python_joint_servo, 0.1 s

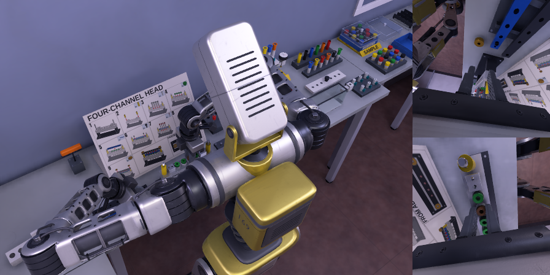R joints 87 15 -107 106 -98 74 1, 349 -4 110, 0 0 -100, -100 -3 0, 18. L joints 51 86 -82 127 104 -42 -62, 291 213 118, 5 -62 -78, 100 8 0, 27. Torso joints 471. Base. Camera -383 428 1216, 54 -37 -76, -53 -84 3
right.servo_j([1.517, 0.262, -1.870, 1.850, -1.710, 1.285, 0.012])
right.gripper.move(0.018)
left.servo_j([0.887, 1.495, -1.439, 2.216, 1.824, -0.726, -1.082])
left.gripper.move(0.027)
torso.move(0.471)
base.move(0.000, 0.000, 0.000)

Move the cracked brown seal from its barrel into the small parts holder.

right.servo_j([1.524, 0.263, -1.863, 1.854, -1.703, 1.292, 0.012])
right.gripper.move(0.000)
left.servo_j([0.797, 1.522, -1.458, 2.215, 2.202, -0.540, -1.441])
left.gripper.move(0.025)
